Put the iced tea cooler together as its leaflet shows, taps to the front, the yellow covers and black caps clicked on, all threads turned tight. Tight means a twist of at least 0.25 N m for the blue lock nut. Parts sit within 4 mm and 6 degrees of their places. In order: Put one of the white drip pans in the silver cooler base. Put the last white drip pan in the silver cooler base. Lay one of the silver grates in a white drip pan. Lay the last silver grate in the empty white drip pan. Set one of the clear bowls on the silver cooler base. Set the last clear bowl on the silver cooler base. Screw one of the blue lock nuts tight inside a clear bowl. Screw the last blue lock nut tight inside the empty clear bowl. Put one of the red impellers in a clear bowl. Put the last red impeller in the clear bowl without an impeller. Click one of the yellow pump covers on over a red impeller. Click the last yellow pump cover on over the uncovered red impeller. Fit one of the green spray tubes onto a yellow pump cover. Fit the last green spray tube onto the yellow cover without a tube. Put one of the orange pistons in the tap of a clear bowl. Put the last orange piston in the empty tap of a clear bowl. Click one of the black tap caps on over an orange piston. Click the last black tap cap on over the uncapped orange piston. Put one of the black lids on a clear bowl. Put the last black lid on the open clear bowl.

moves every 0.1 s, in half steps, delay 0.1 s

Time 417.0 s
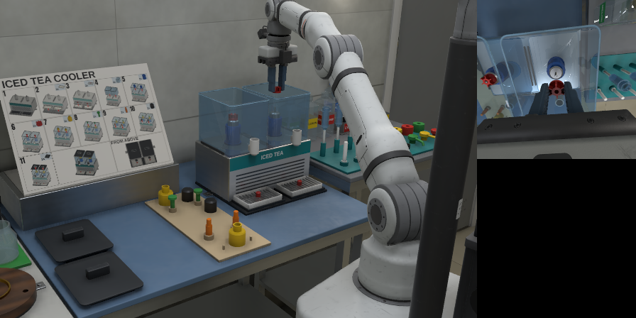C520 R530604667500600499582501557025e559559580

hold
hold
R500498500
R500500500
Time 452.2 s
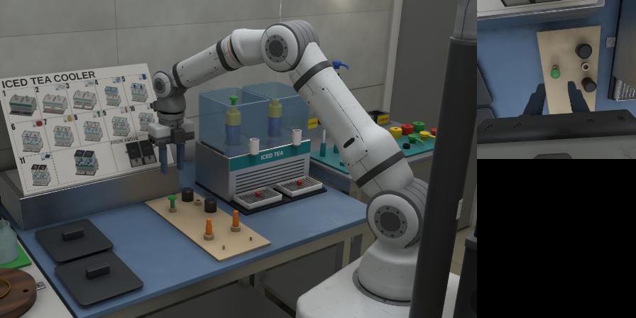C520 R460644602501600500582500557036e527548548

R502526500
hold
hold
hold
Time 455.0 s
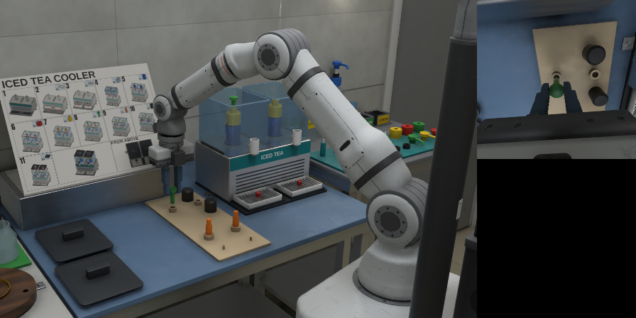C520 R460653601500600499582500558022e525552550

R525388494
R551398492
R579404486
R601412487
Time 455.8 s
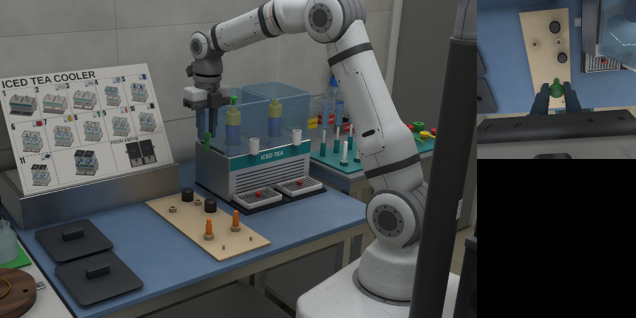C520 R485615599499600499582501558022e550530536

R617434525
R613436540
R609438554
R598442572
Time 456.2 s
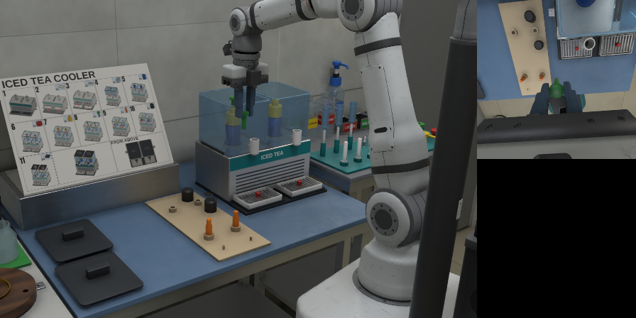C520 R509601603499600499581501558022e564524530

R586446588
R569454607500502498500
R554462619
R537472628
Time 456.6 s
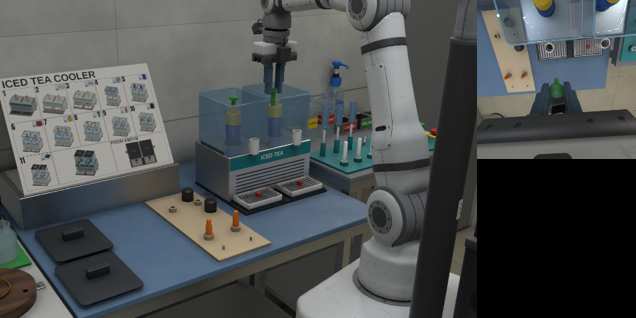C520 R526590620499600498582501558022e567526537

R524482632
R512494632
R501504627
R494518610
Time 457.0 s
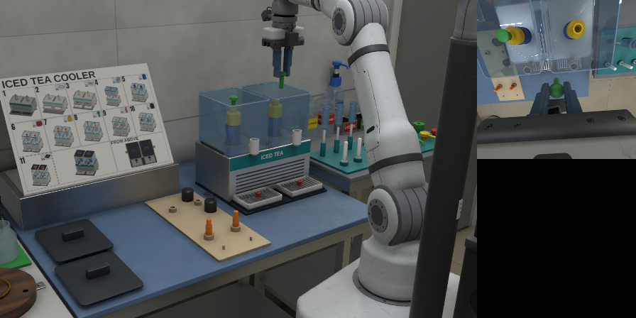C520 R532585645500600498582501557022e563538559

R490530593
R489538572
R493548550
R496548527
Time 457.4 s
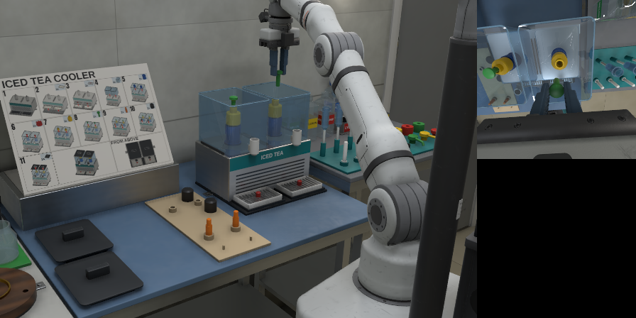C520 R530590664500600498582501557022e558560581

R497530509
hold
hold
hold
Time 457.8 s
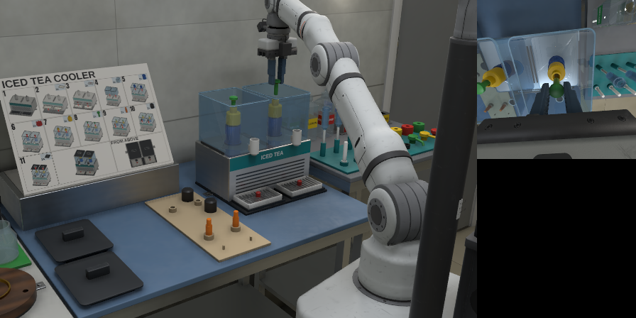C520 R530597668500600498582501557022e558564584

R500516500502500500500
R500532500
R500534500
R500526500
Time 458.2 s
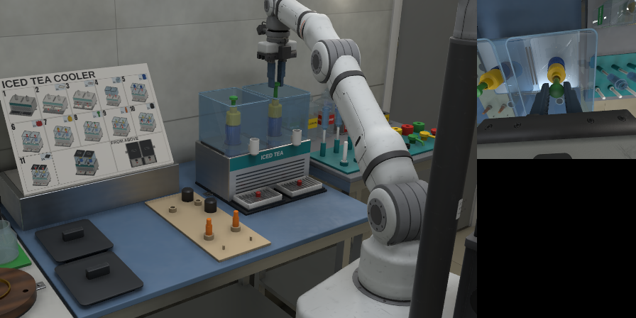C520 R530600668500600499582500557022e558561582

R500518500
R500512500
R500506500
hold
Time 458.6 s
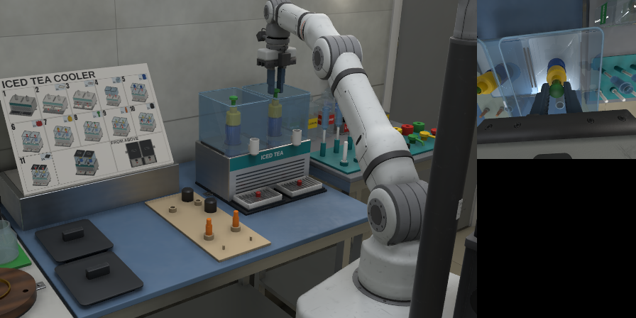C520 R530604668500600499582500557022e558559581

hold
hold
R500500500500500502510
hold
R502500500500500500500
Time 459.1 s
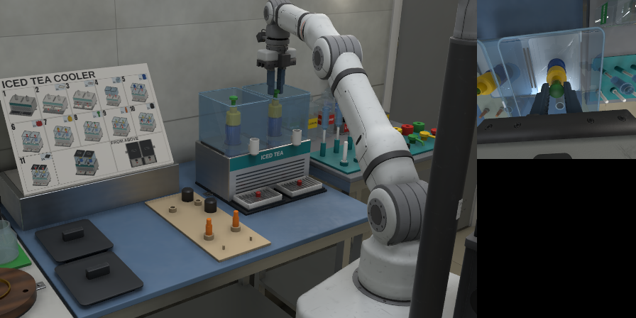C520 R530605668500600499582500557022e558559580

hold
R500496500
R500474500
R499450496500500500492
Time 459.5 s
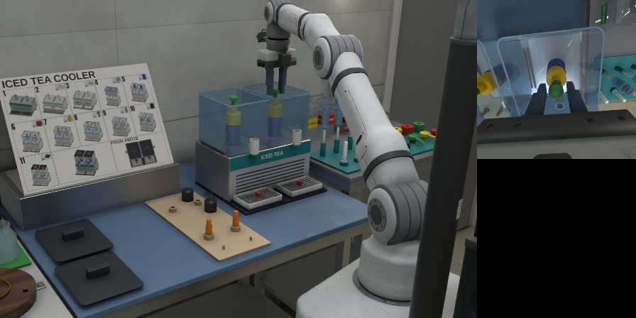C520 R530605668500600499582500557032e558559580

R498434484502502502500
R495436468
R489450443505504503500
R484470421507504505500
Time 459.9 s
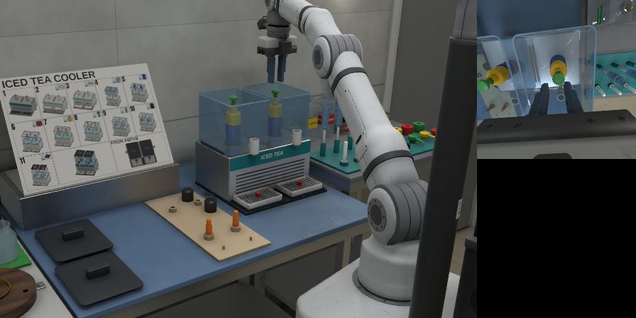C520 R529594665499600500582500557024e558557579

R479488398509506505500
R475502384511508506500
R470520381509508507500
R466530380509508507500
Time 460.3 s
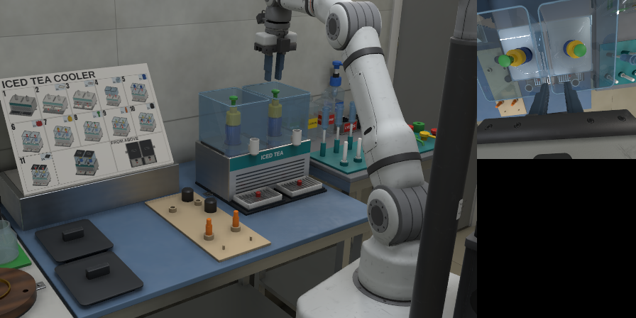C520 R525590647496600507585500553024e562536556

R462538382509508507500
R460542385509508507500
R459546387509508505500
R455550391509506505500
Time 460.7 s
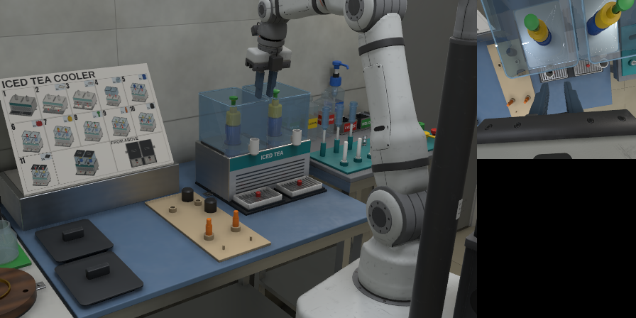C520 R518597623492599514588500548024e567525534

R452556394509506505500
R450558398509508507500
R449562401509508507500
R447564403509506505500
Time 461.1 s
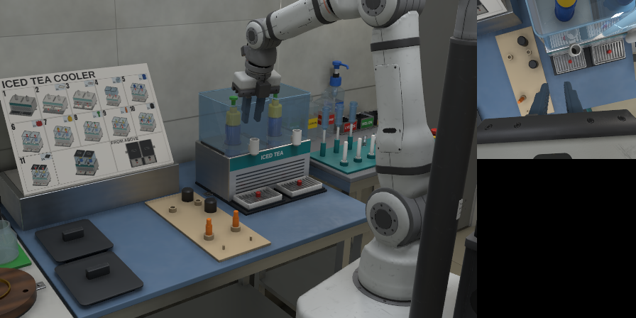C520 R509608602490597522590500544024e570521520

R446568407509506505500
R444570409509506505500
R443576416509506505500
R443582420509506505500
